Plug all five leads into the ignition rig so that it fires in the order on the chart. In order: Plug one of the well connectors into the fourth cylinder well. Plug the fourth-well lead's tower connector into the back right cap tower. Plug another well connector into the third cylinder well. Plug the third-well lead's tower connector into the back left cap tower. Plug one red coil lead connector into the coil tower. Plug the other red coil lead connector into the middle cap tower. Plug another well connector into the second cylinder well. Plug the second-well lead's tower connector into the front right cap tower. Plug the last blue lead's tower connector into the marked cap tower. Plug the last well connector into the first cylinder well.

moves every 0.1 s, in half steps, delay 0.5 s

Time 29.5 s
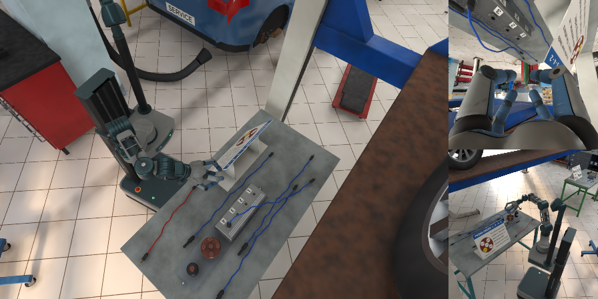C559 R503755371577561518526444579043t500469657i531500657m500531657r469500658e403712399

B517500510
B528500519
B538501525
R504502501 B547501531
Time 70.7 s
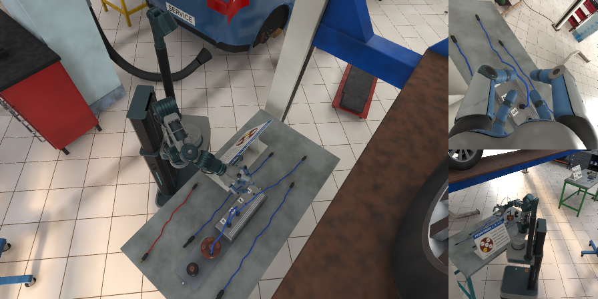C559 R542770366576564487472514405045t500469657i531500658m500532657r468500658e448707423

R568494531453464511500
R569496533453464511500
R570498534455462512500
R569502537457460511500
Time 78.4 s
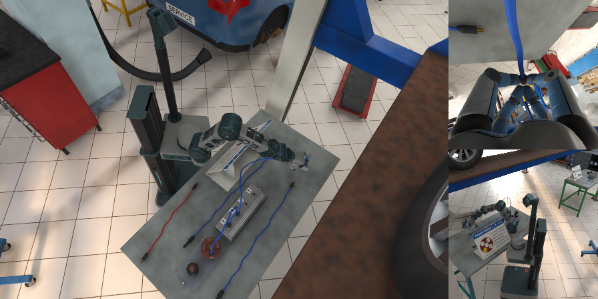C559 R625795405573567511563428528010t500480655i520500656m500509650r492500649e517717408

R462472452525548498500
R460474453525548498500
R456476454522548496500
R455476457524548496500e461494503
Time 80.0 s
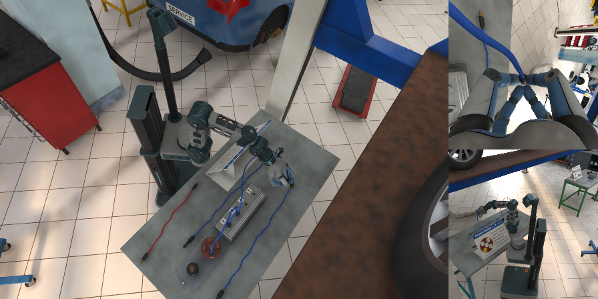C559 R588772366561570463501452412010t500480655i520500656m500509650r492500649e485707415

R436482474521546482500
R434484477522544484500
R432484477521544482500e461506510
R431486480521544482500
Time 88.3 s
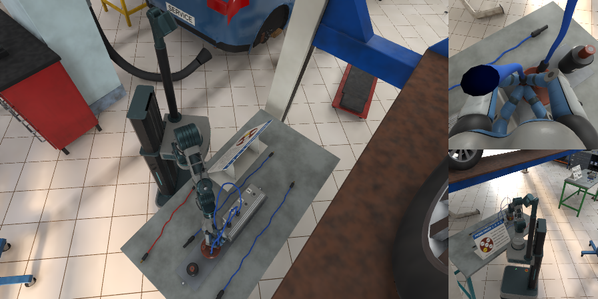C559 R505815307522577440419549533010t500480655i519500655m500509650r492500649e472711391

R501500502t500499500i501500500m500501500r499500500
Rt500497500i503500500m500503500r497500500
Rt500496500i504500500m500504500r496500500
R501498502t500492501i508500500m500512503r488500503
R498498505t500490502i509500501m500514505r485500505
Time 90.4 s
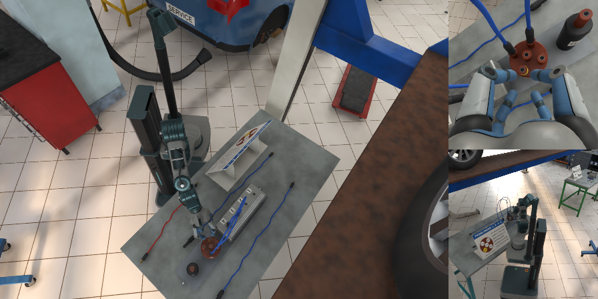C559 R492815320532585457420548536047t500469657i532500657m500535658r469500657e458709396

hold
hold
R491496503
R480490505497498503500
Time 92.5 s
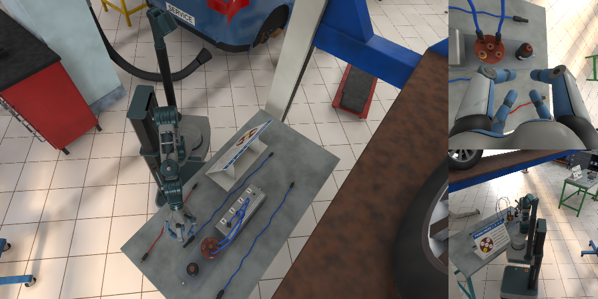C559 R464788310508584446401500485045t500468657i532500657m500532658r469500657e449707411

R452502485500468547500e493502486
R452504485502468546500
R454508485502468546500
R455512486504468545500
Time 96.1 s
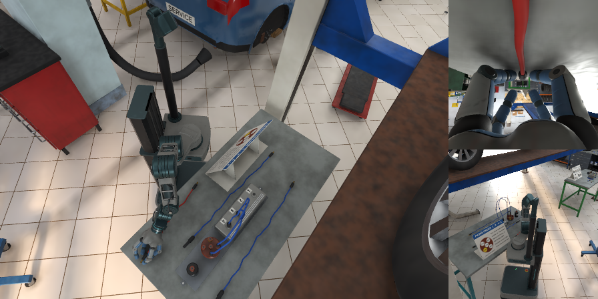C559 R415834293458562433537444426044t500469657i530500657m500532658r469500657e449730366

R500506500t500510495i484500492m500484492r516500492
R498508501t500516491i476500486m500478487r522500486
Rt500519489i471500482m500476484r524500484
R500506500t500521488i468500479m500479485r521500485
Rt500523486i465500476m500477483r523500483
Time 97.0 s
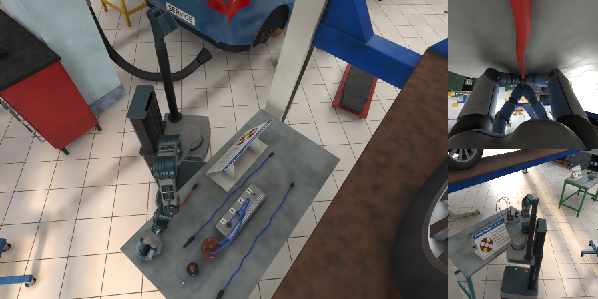C559 R415835293459562433537444426010t500480655i520500656m500509650r491500651e449732366

R502474499
R505458496500504494500t500522487i466500477m500479484r521500484
R511452494497508486500t500516492i474500484m500486491r514500491
R519452489496514476500t500511495i481500490m500494496r507500496
R527454486494520466500t500509496i484500492m500496498r504500498
R533460480494524460500t500511495i482500490m500493496r507500496
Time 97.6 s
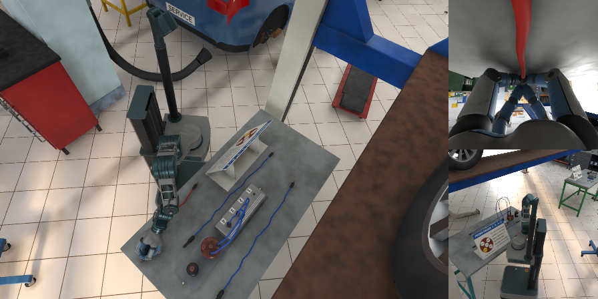C559 R415833293459562433537445425009t500480655i520500656m500508650r491500651e449730367

R537470478495526455500t500514493i477500487m500489493r511500493
R541480477496526453500t500517491i473500484m500485490r515500490
R541484477496526453500t500520489i470500480m500482487r519500487
R542486476498526452500t500522487i466500477m500479484r521500484
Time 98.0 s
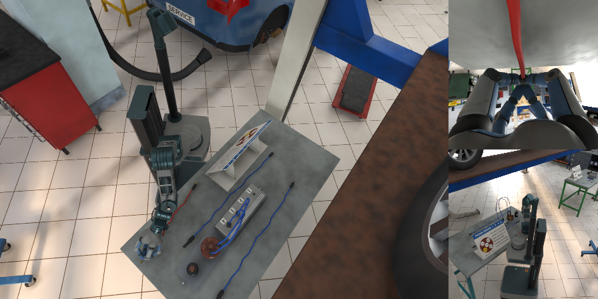C559 R418825292462566435523439424011t500479656i520500656m500509651r490500651e448724373

R546486475497526450500t500524485i463500473m500476481r524500481
R547484477500524451500t500524486i464500474m500476482
R547482477500524451500
R549480476502524453500m500477482
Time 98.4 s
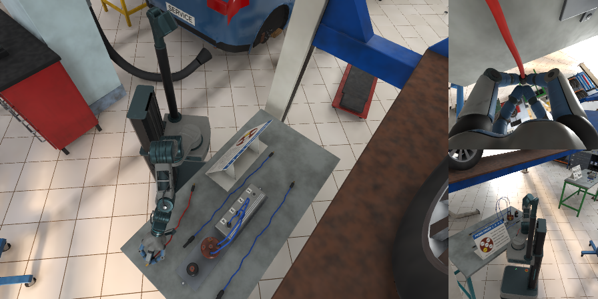C559 R426819288473574439488434426011t500480656i520500656m500509651r490500651e447720377

R551478477504522452500e483506495
R550472480506520451500
R549468482508520452500
R551464482509520454500
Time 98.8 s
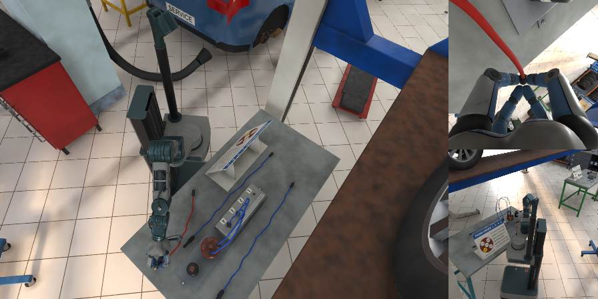C559 R436816283489580442452444432009t500480655i520500656m500508650r491500651e446719377

R552460486511518454500
R547454489513516453500
R549452493515516454500
R551450499520514455500
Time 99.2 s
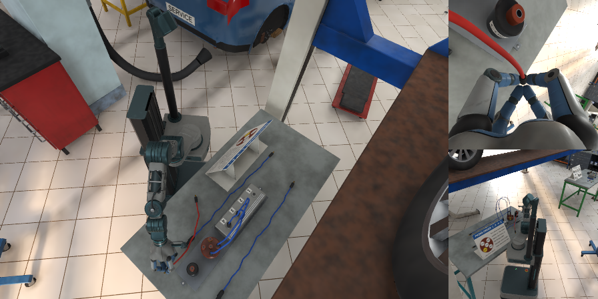C559 R447811278508583445425468441009t500480655i520500656m500508650r491500651e444720376

R548452504522512456500
R541466513526510461500
R538486518528508465500
R530518519522506473500
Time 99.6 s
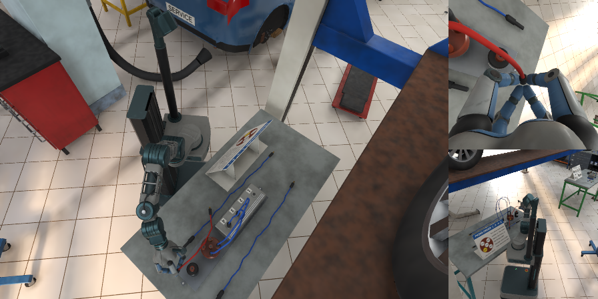C559 R459802275529581450413501451009t500480655i520500656m500508650r491500651e442722374

R518542515515504484500
R509546507t500521488i466500476m500479485r521500484
R503538503t500516492i473500483m500486491r514500491
R501522502t500510495i481500489m500494496r507500496
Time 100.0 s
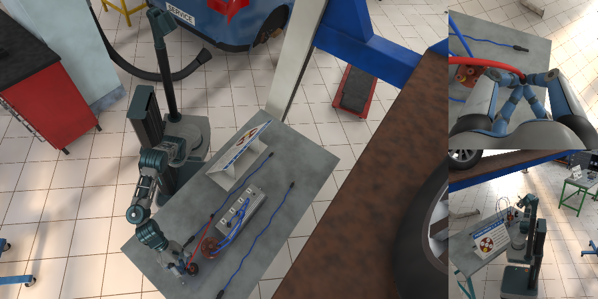C559 R469793277548578460414534463009t500480655i520500656m500508650r491500651e439725370

R498508501t500509497i483500492m500496498r504500498
hold
Rt500510496
hold
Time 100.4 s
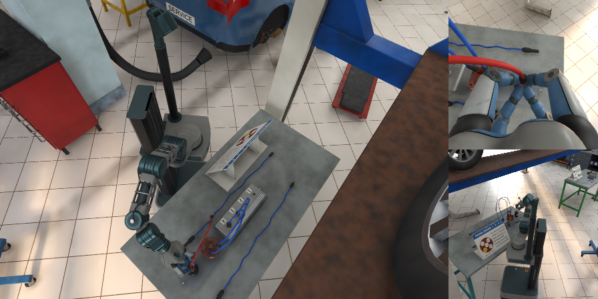C559 R473800280555577466417545468010t500480655i520500656m500508650r491500651e437730366

hold
hold
hold
hold
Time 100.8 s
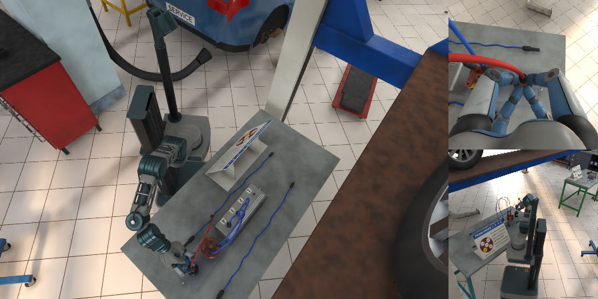C559 R473802280555577466417545468012t500479656i521500656m500510651r490500652e437730366

hold
hold
hold
hold
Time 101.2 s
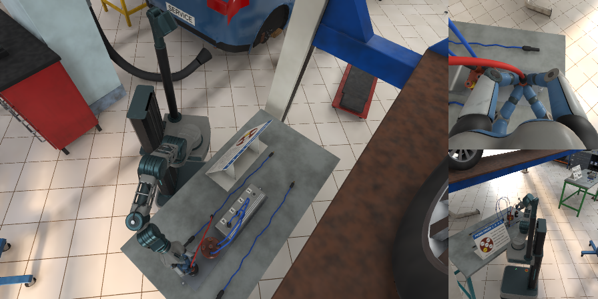C559 R473802280555577466417545468012t500479656i521500656m500510651r490500652e437730366

R501508502504500499500
R501516502506500500500
R500516500
R500510500
R500508500
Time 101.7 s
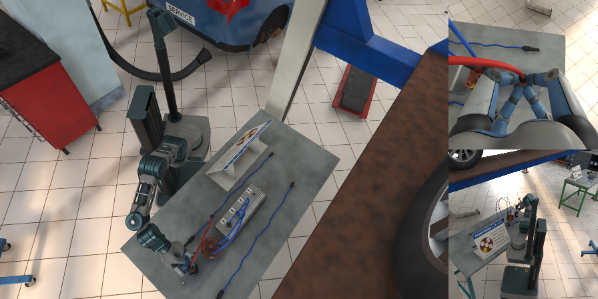C559 R473802280555577466417545468012t500479656i521500656m500510651r490500652e437730366

R500508500
R500508500
R501508502
hold
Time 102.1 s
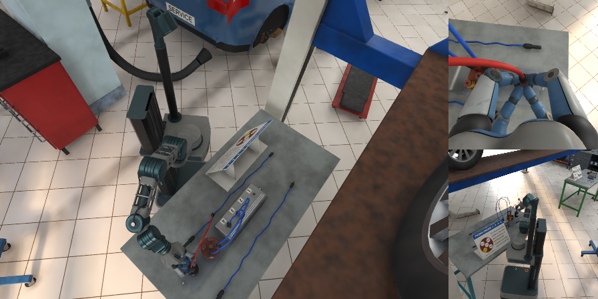C559 R473805280555577468417546470012t500479656i521500656m500510651r490500652e437732364

Ri483499491
hold
hold
hold
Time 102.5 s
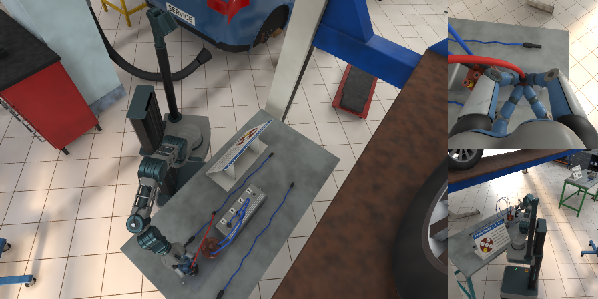C559 R473807280555577468417546469012t500479656i520500656m500510651r490500652e437733364

R500506500
R500510500t500511494i480499489m500492495r508500495
R500514500t500514493i476499487m500488493r512500493
R502518499t500517491i473499483m500485490r515500490
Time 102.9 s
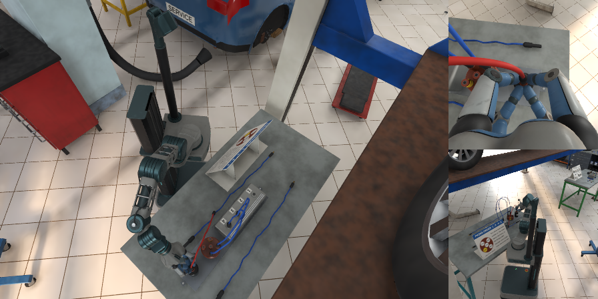C559 R473807280555577468417546469012t500479656i520500656m500510651r490500652e437733364

R502518499t500519489i469499480m500482487r519500487
R500518500t500522488i466499477m500479485r522500484
R500520500t500524486i463499473m500476481r524500481
R500522500i463499473r524500481
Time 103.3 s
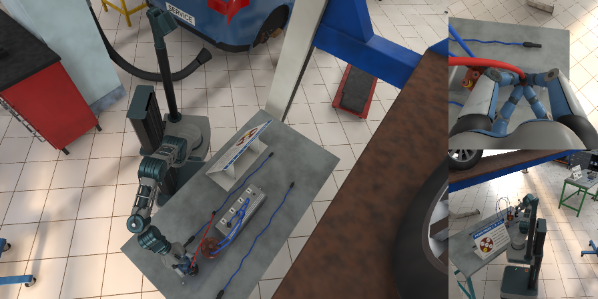C559 R473808280555577468417546469012t500479656i520500656m500510651r490500652e437733364

R500524500i464499474m500477482
R500520500i464499473
Ri464499474
hold
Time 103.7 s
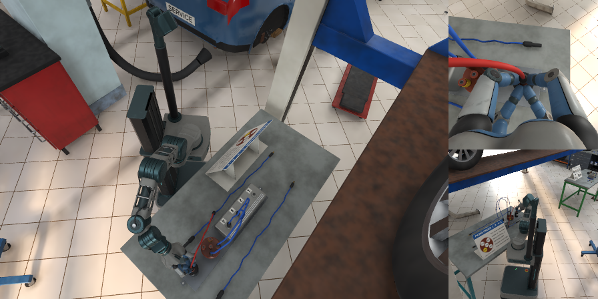C559 R473809280555577467417546469010t500480655i520500656m500508651r491500651e437733363

hold
hold
hold
hold
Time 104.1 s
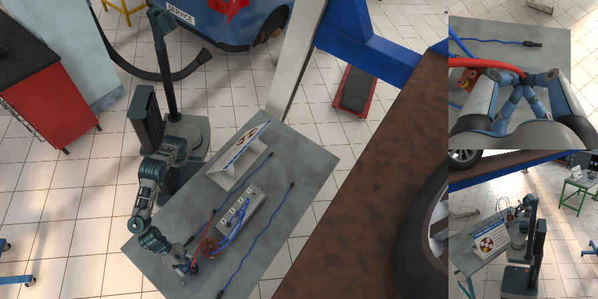C559 R473810280555576467417546468010t500480655i519500655m500508650r491500651e437734363

hold
R501512502
R501506502
R500500500
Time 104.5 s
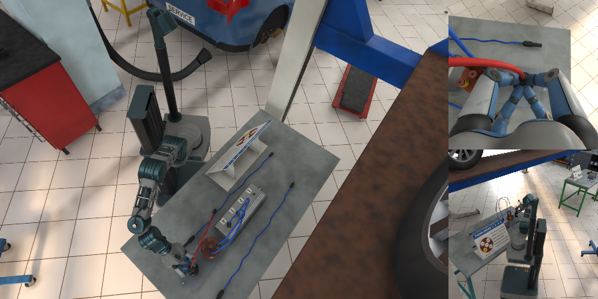C559 R473810280556576467417547468010t500480655i519500655m500508650r491500651e437734363

R500496500
R500494500e494502502
Rt500520489i470500481m500483488r518500487
Rt500519489i471500481r517500488
Rt500522487i467500477m500480485r521500484
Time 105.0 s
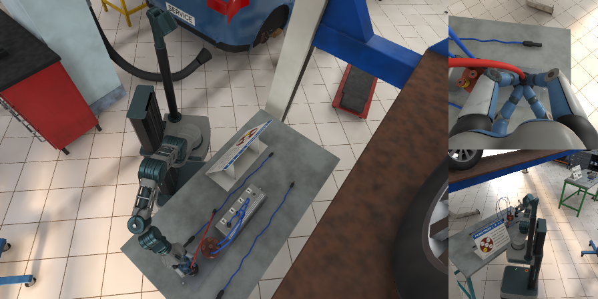C559 R473810280555577467417547469010t500480655i519500655m500508650r491500651e437734363

Rt500524485i464500474m500477482r524500481
hold
hold
R499496503
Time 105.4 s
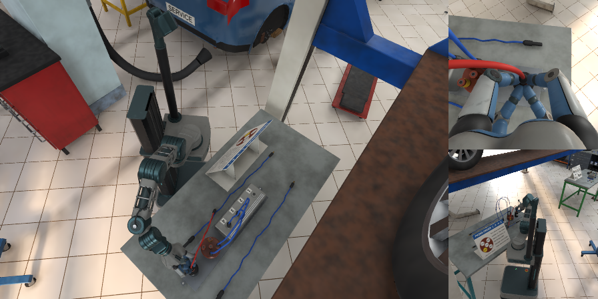C559 R473810280555578468417546470010t500480655i519500655m500508650r491500651e436734363

hold
hold
R498498501t500517490i473500483m500483488r517500487
R500500500t500505498i492500496m500495497r505500497
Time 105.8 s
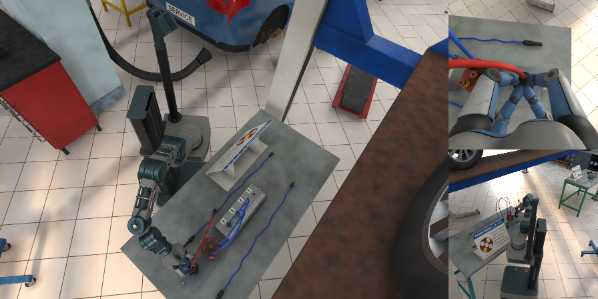C559 R473810280554578468417546470009t500480655i519500655m500508650r491500651e437734363

Rt500499500i501500500m500501500r499500500
R498498501t500497500i503500500m500503500r497500500
Ri503500500m500503500
R495498504t500499499
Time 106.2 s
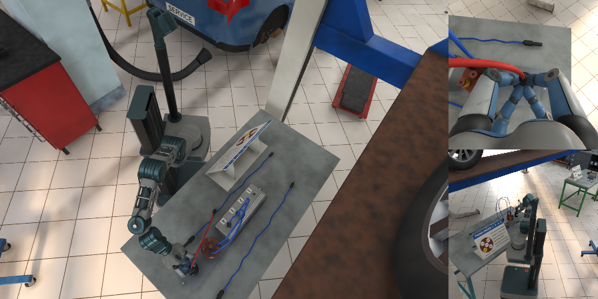C559 R473810280554578468417546470009t500480655i519500655m500508650r491500651e437734363

R490498508
R486500509
R483502512
R482504515t500499501i501500501m500507503r493500503
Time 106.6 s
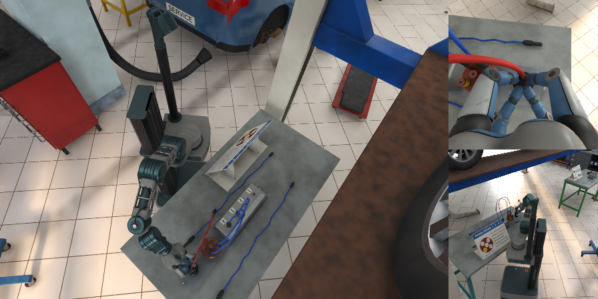C559 R473810280555577468417546469015t500477656i522500656m500511651r488500652e436734363

R477504519t500498502i503500501m500511505r489500505
R475506524t500497502m500511505r489500505
R472508529m500509503r492500503
R475508530i502500501r495500502
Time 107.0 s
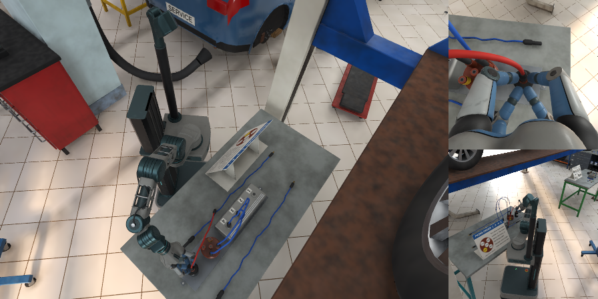C559 R471809281555577468417546469018t500476655i524500656m500513651r487500651e435733364

R483504519t500499500m500504501r496500501
hold
R500502500
hold
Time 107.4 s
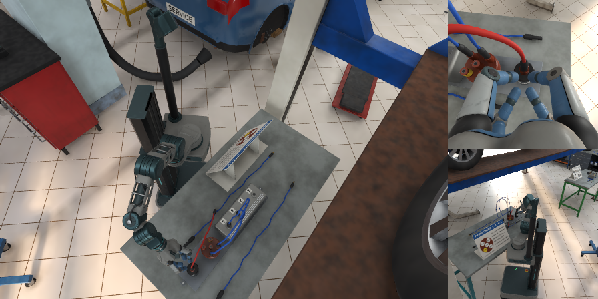C559 R466810285555577468417546470029t500474657i526500657m500522655r478500655e433731367

hold
hold
R495496510502500499500
R492490520
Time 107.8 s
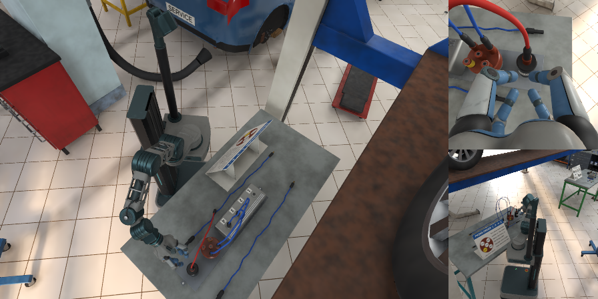C559 R463812289555577468417546470036t500472657i528500658m500527657r473500657e430729369

R495474523504502499500
R504458524506502498500
R511440526508502497500
R517426534509502497500
R523420547515504495500
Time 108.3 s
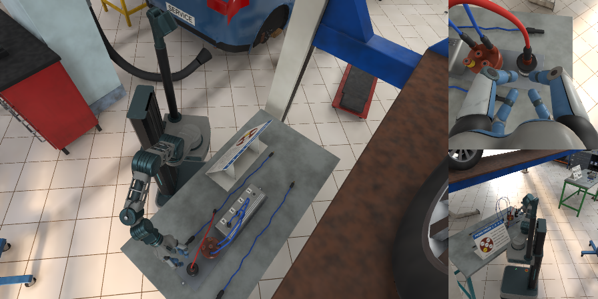C559 R462812290555577469417547470037t500472657i528500658m500528657r472500657e430729370

R530422561521504493500
R537438574527506492500e510472539
R540456583530508494500e510476539
R541472590531508493500e513478536
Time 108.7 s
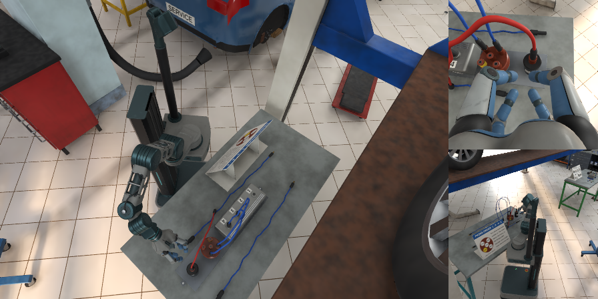C559 R463803295555578470417549473037t500472657i528500658m500528657r472500657e431724375

R541484591533508492500
R540496594534508494500
R538506595535508496500
R536520595535506496500
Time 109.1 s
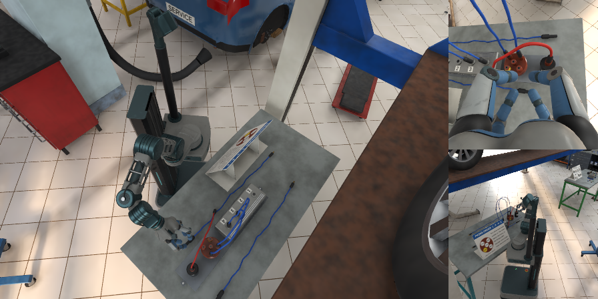C559 R469788307558579479418555483037t500472657i528500658m500528657r472500657e434717383

R532538590533506499500
R530560583528506501500
R526578573523504500500
R519596559518504502500e496506484
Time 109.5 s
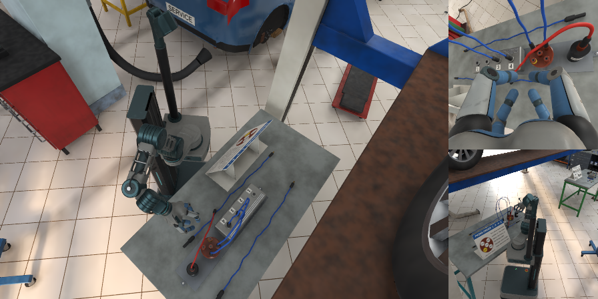C559 R477784327560580492420560502037t500472657i528500658m500528657r472500657e437712392

R512608545513502502500
R511608536509502501500
R513600529507502502500
R513584519505502502500
